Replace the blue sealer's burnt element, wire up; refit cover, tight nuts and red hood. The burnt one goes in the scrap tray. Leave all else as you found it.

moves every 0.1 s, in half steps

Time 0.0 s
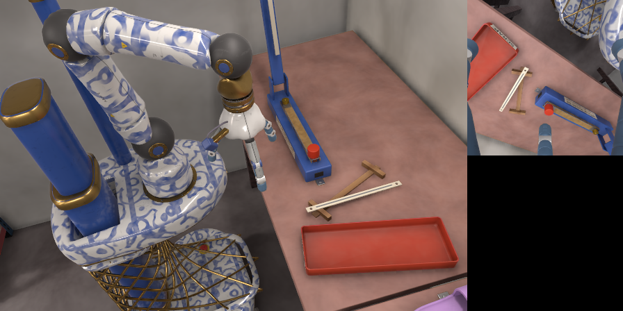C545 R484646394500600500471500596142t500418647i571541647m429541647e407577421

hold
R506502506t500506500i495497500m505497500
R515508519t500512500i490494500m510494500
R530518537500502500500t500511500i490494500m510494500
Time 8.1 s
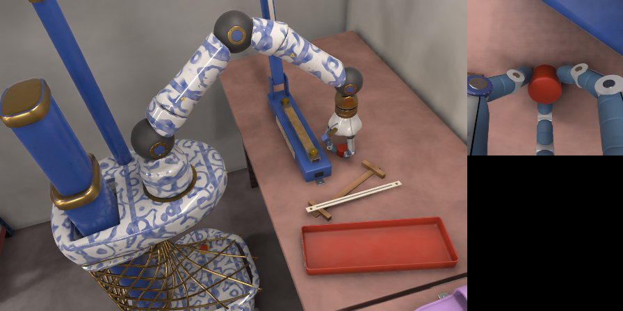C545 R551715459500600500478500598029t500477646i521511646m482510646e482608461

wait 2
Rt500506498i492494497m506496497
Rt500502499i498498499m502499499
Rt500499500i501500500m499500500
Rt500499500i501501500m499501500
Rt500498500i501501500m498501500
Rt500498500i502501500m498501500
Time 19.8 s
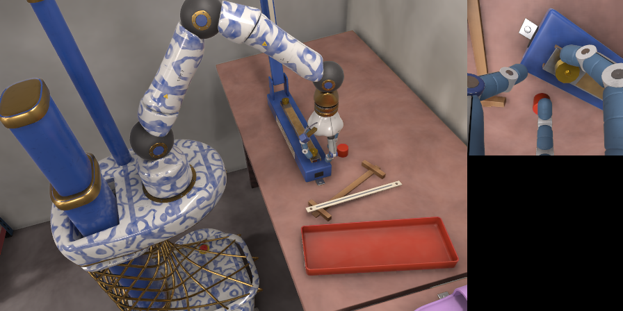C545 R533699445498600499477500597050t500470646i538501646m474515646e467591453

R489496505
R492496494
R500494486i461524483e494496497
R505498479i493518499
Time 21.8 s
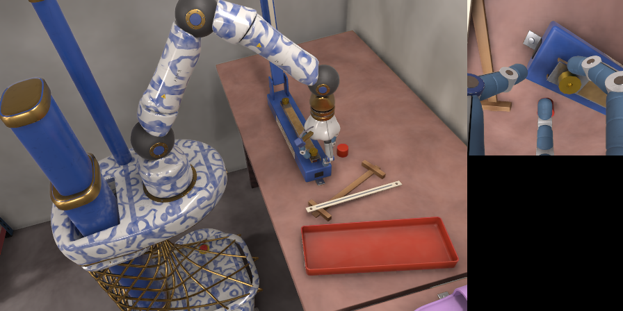C545 R532698440500600500479500598049t500470646i533515648m474515646e466589451

R530500496i492500498
R528500509i491500498e517514512
R524500522i491500498e511512517
R512500533i492502499
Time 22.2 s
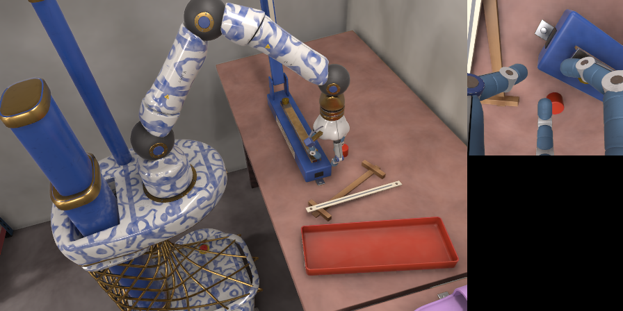C545 R537698440500600500478500598044t500470646i527509645m474515646e470592452

R497500534i495507500
R482502531i500508502
R473502521i503510503
R463502508i506507503
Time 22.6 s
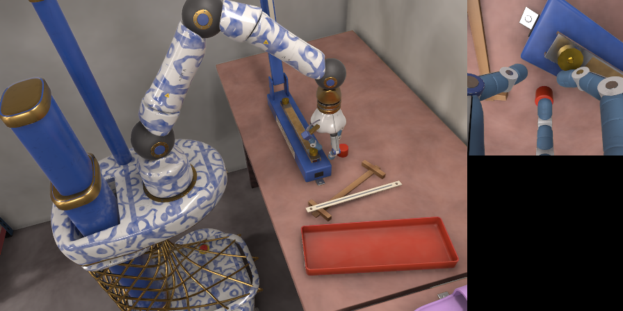C545 R535698446500600500479500598040t500470646i518515644m474515646e467591454

R452502496i508505503
R448500492i507504502
R468498495i507500501
R490498498i502496500
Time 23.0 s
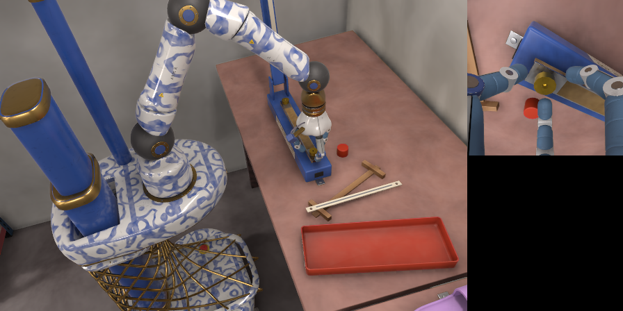C545 R526698446500600500479500598046t500470646i526520647m474515646e461587452

hold
Ri499496499
R504500499
R517502495
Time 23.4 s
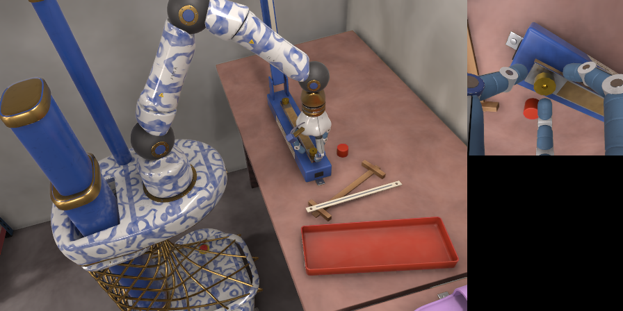C545 R526698445500600500479500598045t500470646i526515647m474515646e461587452

R527504488
R522502479
R513500473
R519500473i496497499
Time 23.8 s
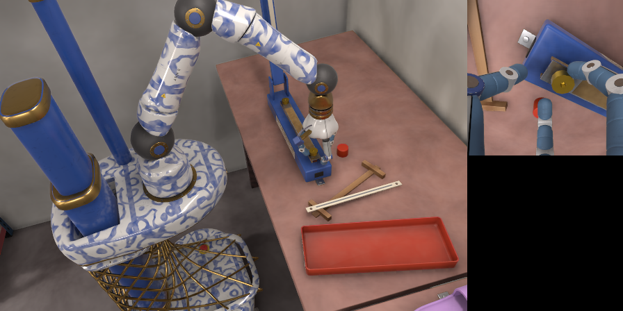C545 R530699442499600500479500598048t500470646i531518647m474515646e465589451

R529500481i494496499
R533500496i492497499
R530500510i491498499
R524500522i491500499
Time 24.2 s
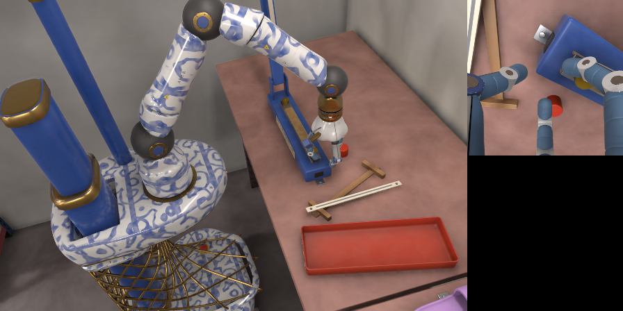C545 R536699439499600500478500598046t500470646i530510647m474515646e469592451

R514500531i491504499
R498502535i495507500e494502520
R482502531i501508501
R471502519i505510502
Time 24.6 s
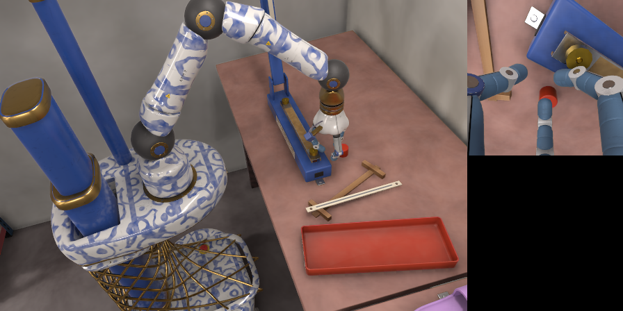C545 R537698446500600500478500598038t500470646i516511644m474515646e469592454

R466502505i508508503
R469500491i509506503
R476500481i508504502
R489500472i508502502
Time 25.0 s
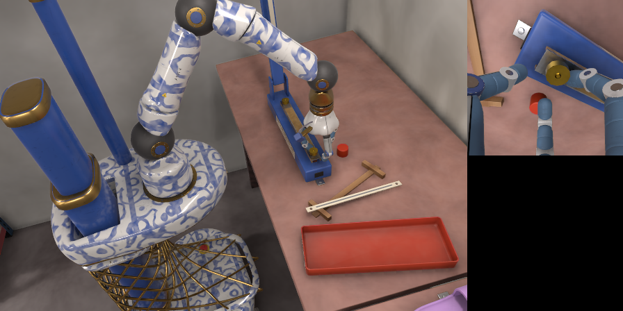C545 R531699445500600500479500598046t500470646i523523646m474515646e465589453

R502500468i506498501
R516498473i502495500
R529500481i498491499
R534500495i494490499
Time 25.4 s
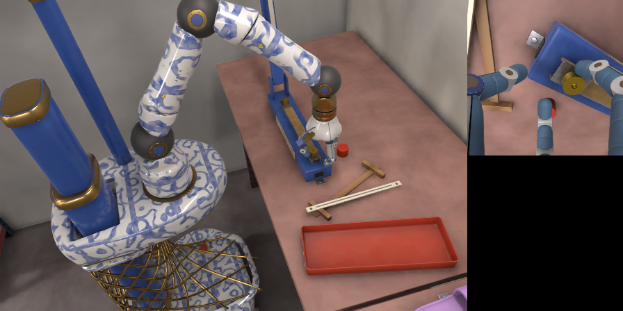C545 R533698439499600500479500598053t500470646i537523648m474515646e467590451

R534500506i489489498
R526500522i487493497
R514500531i490496498
R498500535i495501499
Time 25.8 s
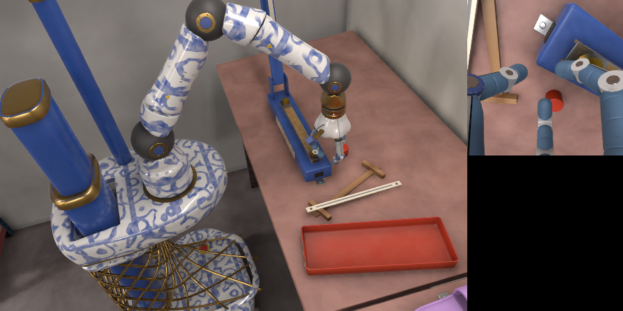C545 R538698442499600500478500598041t500470646i523505644m474515646e470593452

R484502532i500505501
R473502521i504508503
R466502508i508510504
R468502490i512510505
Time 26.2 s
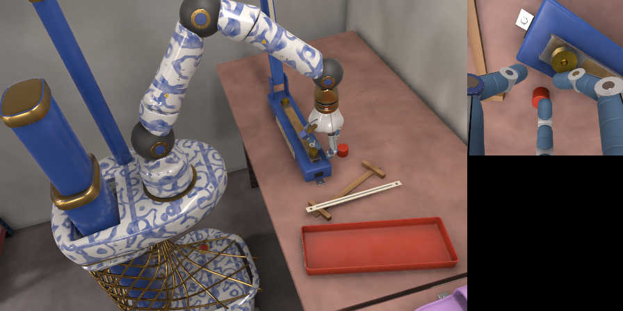C545 R534698447500600500479500598037t500470646i514512643m474515646e466590453

R475502477i514507505
R489502469i511504503e494494494
R502502468i508497502e504502496
R517500475i502497500
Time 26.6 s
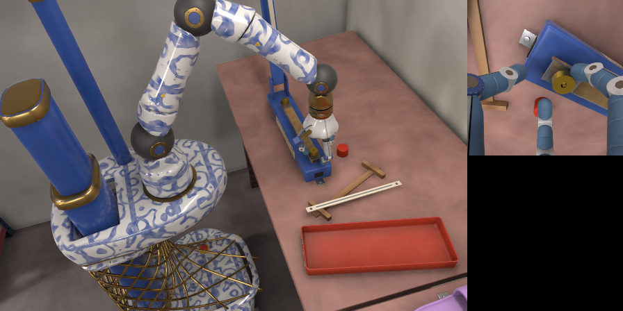C545 R530698441500600500479500598050t500470646i531522648m474515646e465589452

R527500482i499494500
R530500496i495495499
R530500510i493496499
R524500522i493499498
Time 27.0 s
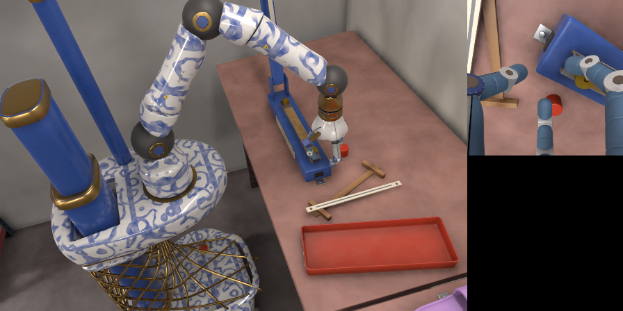C545 R536698440500600500478500598048t500470646i533512648m474515646e469592452

R512502530i493500499
R495502532i496503500
R481502529i500506501
R471502519i503508502
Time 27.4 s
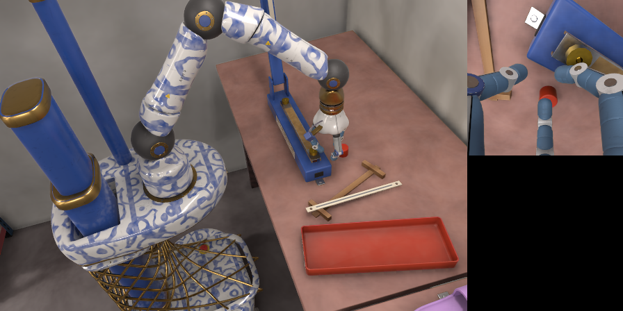C545 R537698445500600500478500598039t500470646i520510644m474515646e468592454

R463502508i506509502
R452502496i509506503
R449502491i507503502
R468500492i505500501
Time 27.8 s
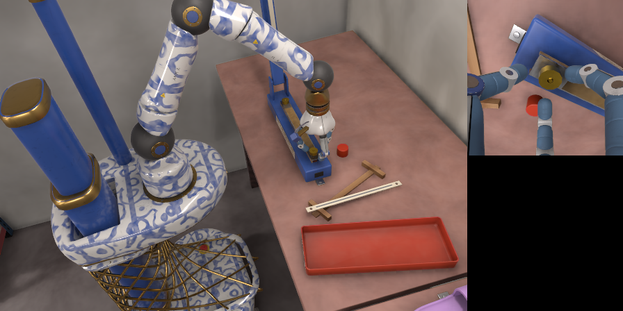C545 R528698446500600500479500598046t500470646i526519647m474515646e462588452

Ri501497500
Ri499496499
hold
Rt500502501i497497500m502499501
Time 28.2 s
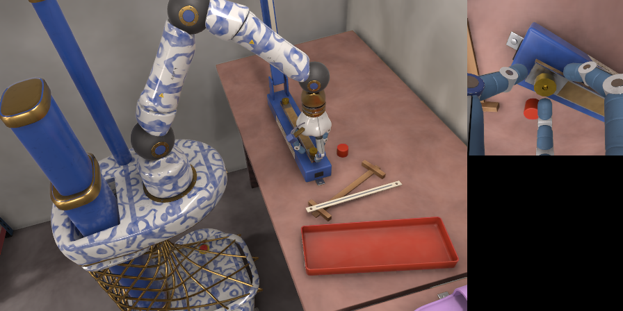C545 R526698445500600500479500598045t500470646i526516647m474515646e461587452

Rt500504501i496497500m503498501
Rt500504500i496497500m504498500
Rt500506500i495497500m505497500
Rt500506500i495498500m505497500
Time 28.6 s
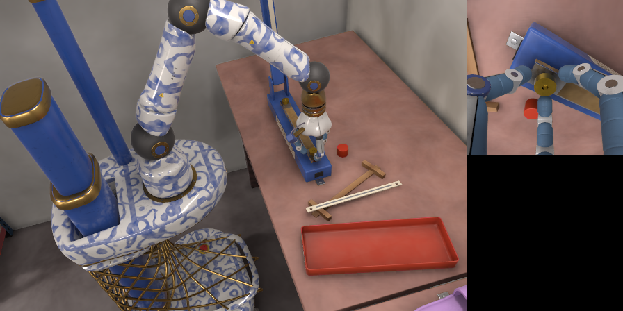C545 R526698445500600500479500598034t500476647i522512647m478512647e461587452

Rt500505500i495498500m505497500
Rt500505500i495497500m505497500
Rt500505500i495497500m505497500
Rt500505500i495497500m505497500
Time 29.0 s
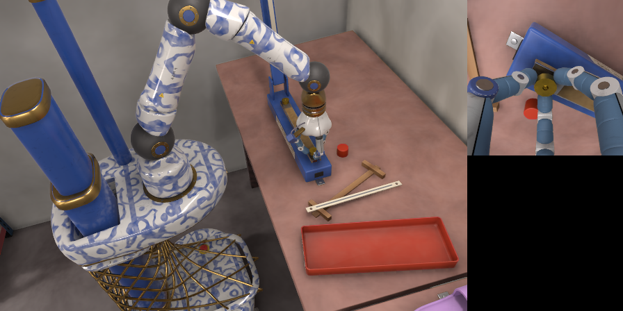C545 R526698445500600500479500598021t500482647i516510647m484509647e461587452

Rt500501500i499499500m505497500
R499500501t500504498i495497497m505498497
Rt500507496i491495495m508495495
Rt500509496i489494494m509495494
Rt500507497i492495496m508496496
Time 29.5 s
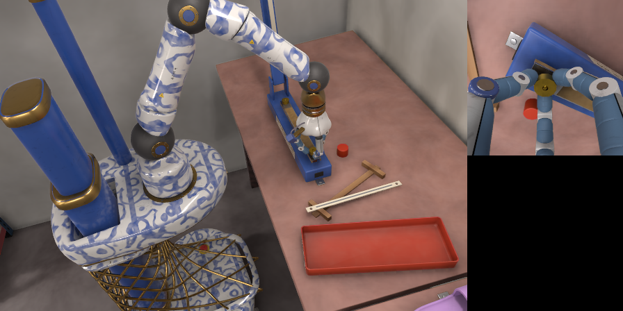C545 R526698445500600500479500598019t500482647i515509646m485508646e461587452

hold
hold
R500498500500498500500
R500498500500488500500
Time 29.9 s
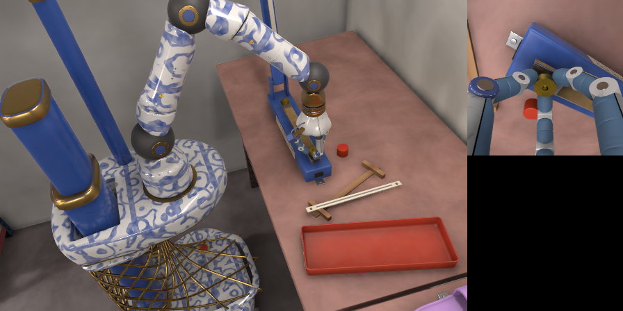C545 R526698445500600500477500597020t500482647i515509646m485509646e461587452

R500496500500478500500
R500494500500474500500
R500492500500474500500
R500492500500472500500
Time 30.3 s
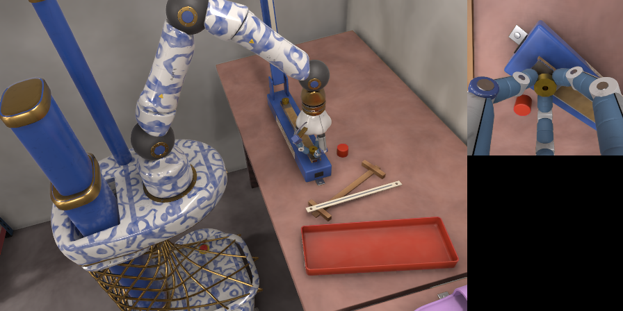C545 R526697445500600500459500591020t500482647i516509646m485509646e461587451

R500492500500476500500t500507497i491495496m508495496
R500492500500486500500
R500490500t500508497m509495496e494496503
R500488500e493496504
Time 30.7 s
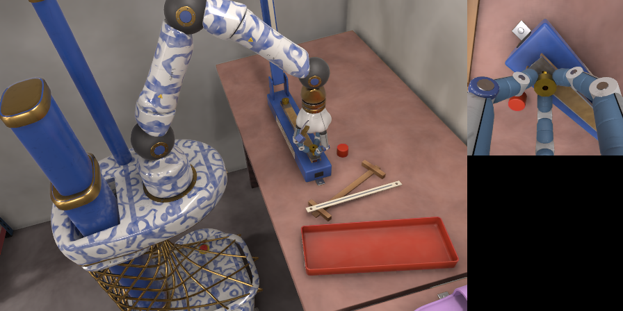C545 R526695445500600500451500587020t500483647i515509647m485509646e460586450

R500488500i491494495e493496501
R500488500t500508496i490494495e493496498
R500488500m510494495e493496498
hold
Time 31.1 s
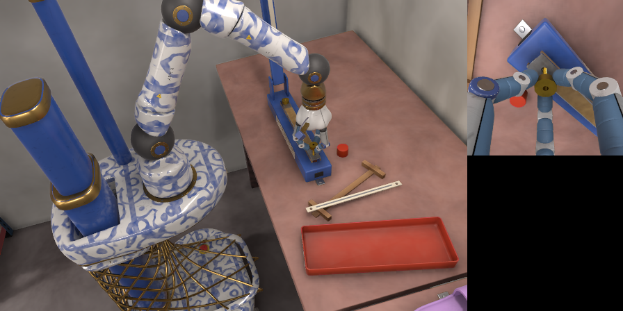C545 R526693445500600500451500587019t500483646i515509646m485509647e459585450

Ri490493495
hold
Rt500508496m511494494
R500496500t500509496i489493494
R503486506500502500500
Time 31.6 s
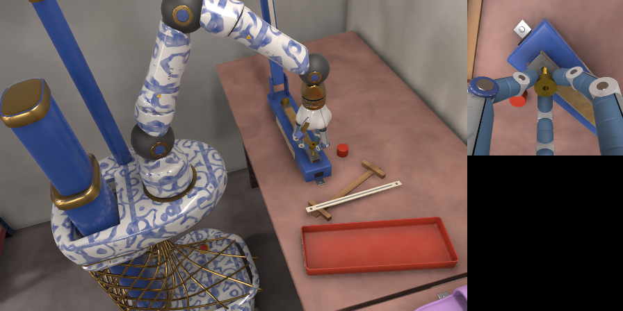C545 R526693445500600500451500587019t500483646i516509646m485509646e459585450

R510478516500504500500
R526484541500508500500
R541494566500512500500
R551498582500514500500
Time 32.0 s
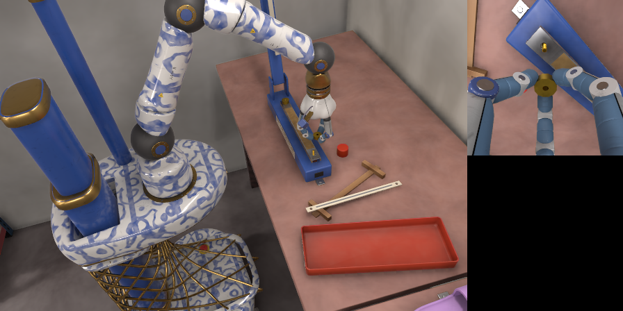C545 R531690454500600500456500590019t500483646i515509646m485509646e461587453

R555500586501514499500
R555506589501516499500
R552520583501516499500
R540550564501516499500e540552545
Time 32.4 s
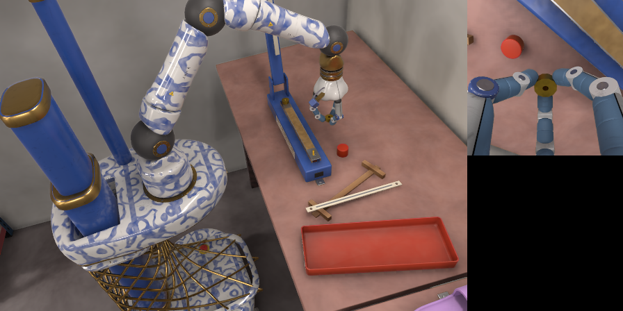C545 R543691472500600500466500594019t500483646i515509646m485509646e469596462

R526576541501516499500e538552539
R514586520501514499500e532542527
R504582504501512499500
R499562499501508499500
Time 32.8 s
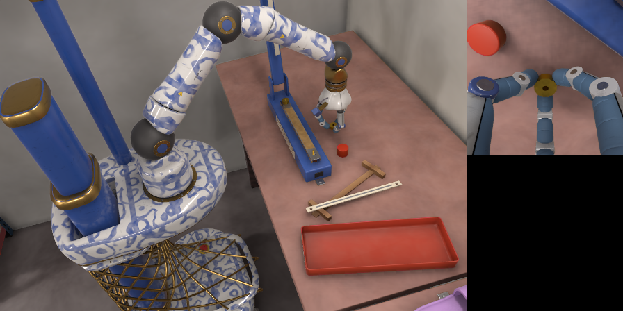C545 R547708478500600500477500597019t500483646i515509646m485509646e477606469

R497542497500504500500
R499528499500502500500
R500520500m510493495
hold
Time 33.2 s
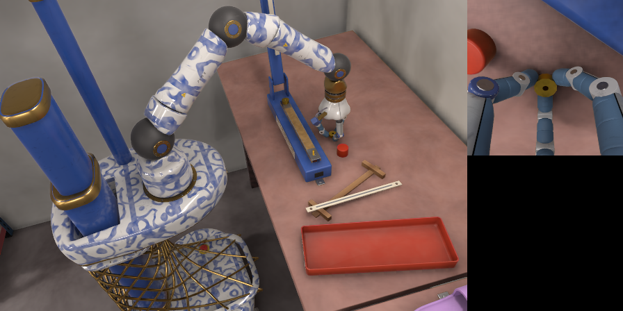C545 R547715478500600500479500598019t500483646i515509646m485509646e479609470

hold
R500500500
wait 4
Rt500505498i494496497m506496497
Rt500501500i499500500m501500500
Rt500499500i501500500m499500500
Rt500498500i501501500m499501500
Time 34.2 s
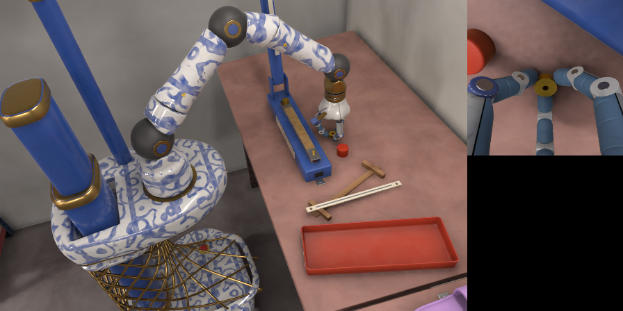C545 R547715478500600500479500598022t500482647i517510647m484509647e479608470

Rt500498500i502501500m498501500
Rt500497500i502501500m498501500
Rt500492500i507504500m493504500
Rt500491500i508504500m492505500
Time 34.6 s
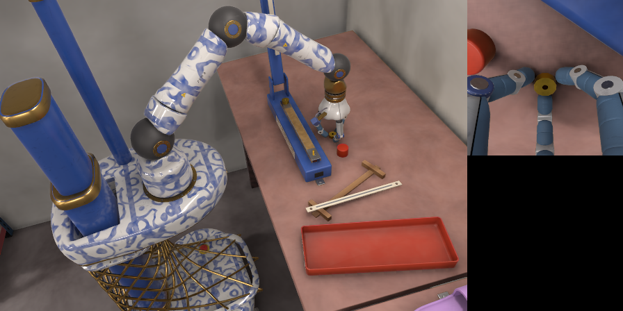C545 R547715478500600500479500598031t500476646i520512646m480511646e479608470

Rt500491500i508504500m492505500
Rt500494500
R500494500i503502500
R500484500t500501499i498499499m502499499
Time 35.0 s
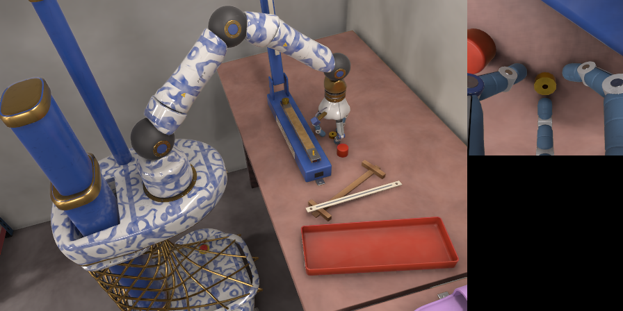C545 R547715478500600500479500598045t500469646i526515646m474515646e479608470

R501464499500502500500t500507499i492496498m508496498
R500438500500506500500t500510498i488493496m512493496
R497418503500510500500t500501501i500500501m500500501
R490408507500512500500t500499501i500500501m499500501
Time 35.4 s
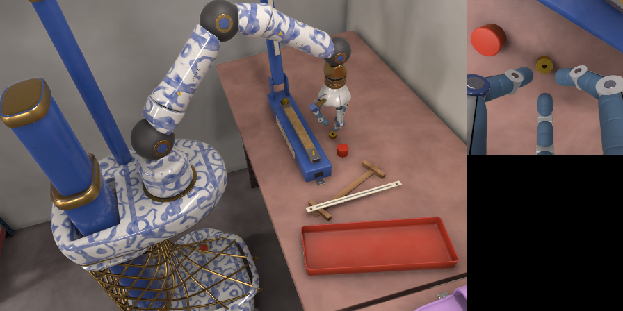C545 R546700478500600500484500599031t500475646i519511645m481511645e475603468

R476418521500514500500t500496502i505503503m494503503
R453444543500518500500i503502501m497502501
R434472558499518501500t500499500e444472523
R427490565499516501500
